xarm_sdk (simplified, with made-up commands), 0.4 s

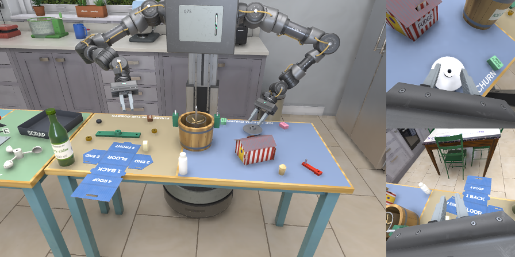R 563 -254 230, 74 35 -57, 42 -91 0, 21. L 290 310 54, 51 -51 -69, -71 -70 0, 48. Base. Camera 1457 125 702, -85 -10 -52, -12 99 1
right.set_servo_cartesian([563.5, -254.1, 229.7, 179.9, -55.1, 25.0])
right.set_gripper_position(164)
left.set_servo_cartesian([289.9, 309.6, 54.5, -180.0, -46.2, -45.6])
left.set_gripper_position(368)
base.move(0.0, 0.0, 0.0)

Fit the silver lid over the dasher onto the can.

right.set_servo_cartesian([563.5, -254.0, 229.8, 180.0, -55.1, 25.0])
left.set_servo_cartesian([297.3, 303.0, 30.9, -179.9, -46.1, -45.5])
